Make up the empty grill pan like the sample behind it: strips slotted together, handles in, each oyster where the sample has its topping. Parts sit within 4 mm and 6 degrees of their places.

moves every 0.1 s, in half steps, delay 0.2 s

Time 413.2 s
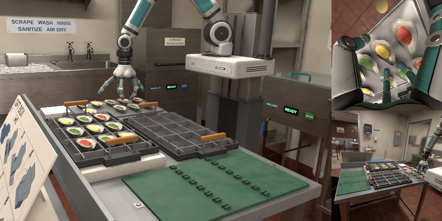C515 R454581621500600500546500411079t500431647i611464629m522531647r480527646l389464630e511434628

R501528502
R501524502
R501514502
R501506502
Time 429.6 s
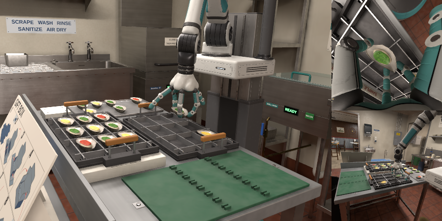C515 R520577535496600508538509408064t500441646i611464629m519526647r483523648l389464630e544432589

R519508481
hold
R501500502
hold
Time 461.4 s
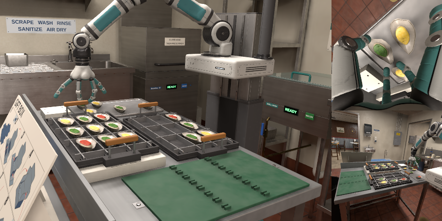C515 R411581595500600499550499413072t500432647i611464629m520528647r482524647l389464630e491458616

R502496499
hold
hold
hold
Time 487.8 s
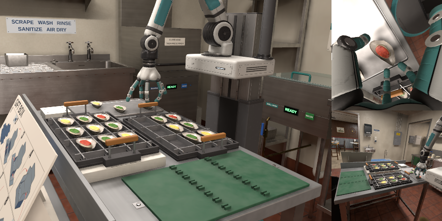C515 R484581604500600500551500414079t500430646i611464629m523531647r480528647l410471645e525427620

R501530502
R499526503
R501516502
hold
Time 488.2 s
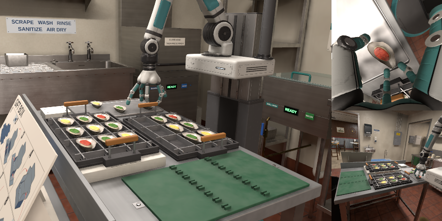C515 R484586604500600500551500414079t500430646i611464629m523531647r480528647l410471645e521429619

hold
hold
hold
hold
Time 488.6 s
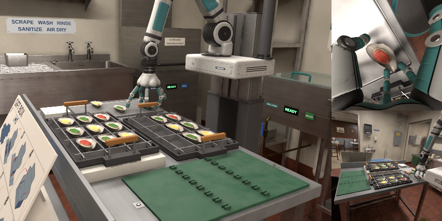C515 R484588604500600500551500414079t500430646i611464629m523531647r480528647l410471645e519431618

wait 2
Rt500511500m498497501r502497501
hold
Rt500509500m498496501r502497501
Rm497495500r503496500
Rm496495499r503495500
Rt500502500m495494499r503495499
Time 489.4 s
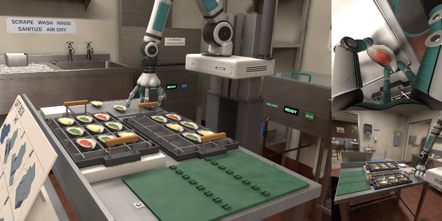C515 R484588604500600500551500414069t500440647i611464629m521529648r481526648l410471645e519431618

Rt500503500m495494498r504495499
Rt500504500m494494497r505494498
R501500502t500505500m493494497r506494497
Rt500507500r507494497
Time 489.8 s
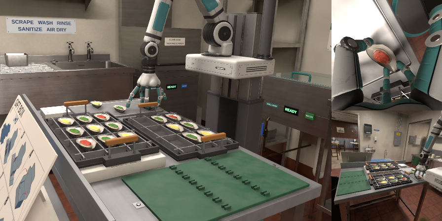C515 R484588604500600500551500414066t500439647i611464629m520526648r482523648l410471645e519431618

Rt500508500m493495497r508495497
hold
R501498502
R501490502
R502480499
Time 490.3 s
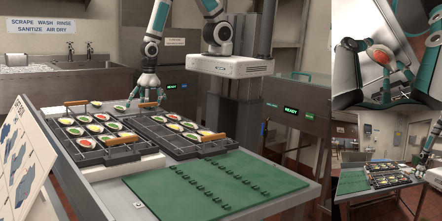C515 R484588604500600500551500414064t500440647i611464629m519525647r483522648l410471645e519431618

R505458490
R509438473
R518426442501502502500
R524426410503504501500
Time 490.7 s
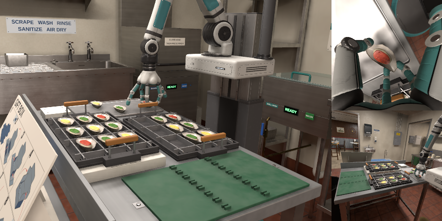C515 R484583603500600500551500414064t500440647i611464629m519526647r483523648l410471645e523428619

R531442382503504501500
R534464366503504501500
R537482359501506502500
R539494358501506502500
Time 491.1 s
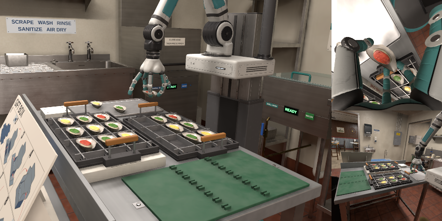C515 R488569585499600502549502413064t500440647i611464629m519526647r483523648l410471645e537423617

R539500358500504500500
R539504358500504500500
R539510358500506500500
R538516356501506502500
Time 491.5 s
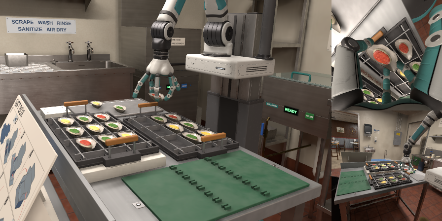C515 R496567554497600504545505411064t500440647i611464629m519526647r483523648l410471645e539426603

R536526357501506502500
R537536359501506502500
R538540361500504500500
R537540369500504500500
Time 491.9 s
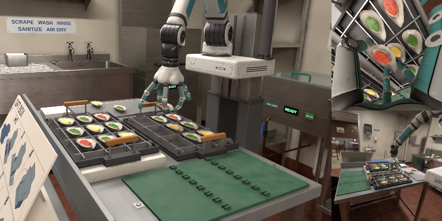C515 R504570522496600507541508409064t500440647i611464629m519526647r483523648l410471645e539437584

R530534389500504500500
R523526415500504500500
R513516449
R507506477
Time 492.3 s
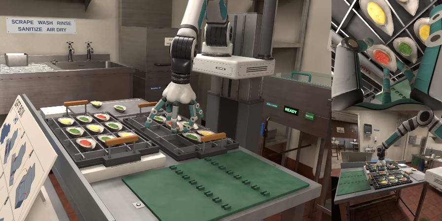C515 R511579494496600509538510408064t500440647i611464629m519526647r483523648l410471645e540454566

R501500494498500501500
hold
hold
hold
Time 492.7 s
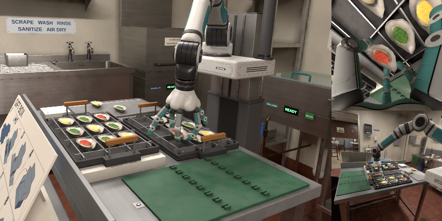C515 R513581486496600509537510408064t500440647i611464629m519526647r483523648l410471645e541461562

hold
hold
R499496503
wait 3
R499504503498500501500
R500510504498498504500
R500516504
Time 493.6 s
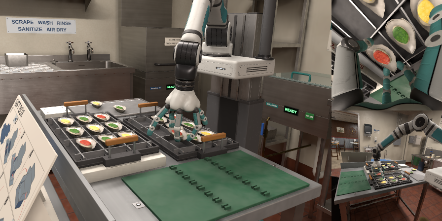C515 R513581486496600509537510408064t500440647i611464629m519526647r483523648l410471645e541461562

R499516503
R499514503
R499506503
hold
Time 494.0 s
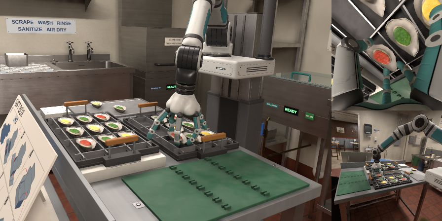C515 R512585486494600508538510408064t500440647i611464629m519526647r483523648l410471645e541462561

hold
Rt500490500m502502500r498502500
Rt500486499m503504500r497504500
Rt500486499
Rt500490499r498504500
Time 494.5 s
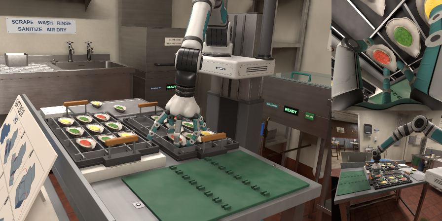C515 R512586486494600508538509408065t500439647i611464629m520526647r483523648l410471645e541463561

Rt500499500m499500500r500501500
Rt500503501m499499500r501499500
Rt500505501m499498500r501498500
Rm499499500r501499500
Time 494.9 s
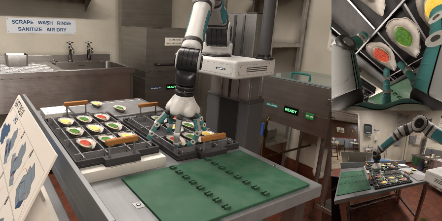C515 R512586486494600508538509408080t500425646i611464629m522529647r481527648l410471645e541463561

Rt500502500
hold
Rm501501500r499501500
Rr499501499
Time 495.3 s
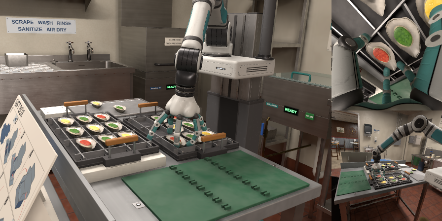C515 R512586486494600508538509408075t500430647i611464629m521528647r481525648l410471645e541463561

Rm501502499
R501492502m500501499
R500480504
R498456508
R492436517
R477432543498498501500
R462440568497498499500
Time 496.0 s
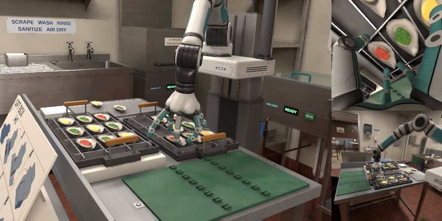C515 R512581487494600508538509408076t500430647i611464629m521529647r481526647l410471645e541460562

R446460595499498498500
R431480613499498498500
R424492625498498497500
R425496629498496497500
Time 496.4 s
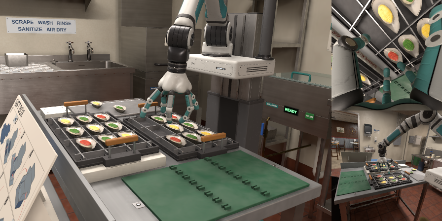C515 R504569500494600506539508408076t500430647i611464629m521529646r481526647l410471645e539447573

R425498629499496498500
R426498628499498498500
R425498629499498498500
R425498629499498498500
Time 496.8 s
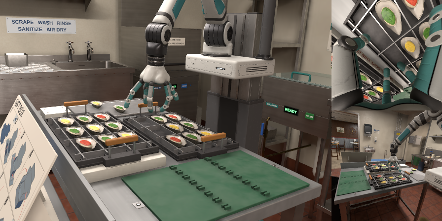C515 R488569528496600504542505409076t500430647i611464629m521529646r481526647l410471645e532437588

R424498627499496498500
R424502627499496498500
R425512626499498498500
R429528621499498498500
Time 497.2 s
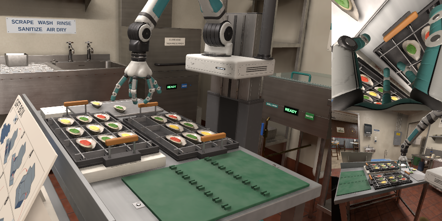C515 R472569555498600502544502410076t500430647i611464629m521529646r481526647l410471645e526432601

R441544602499498498500
R454552578
R471542548
R487524525
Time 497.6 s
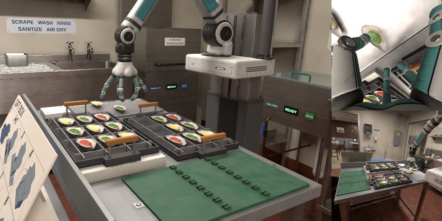C515 R458575581500600500545500411076t500430647i611464629m521529646r481526647l410471645e517434611

R496508509
R501502502
R502498499500498500500
hold
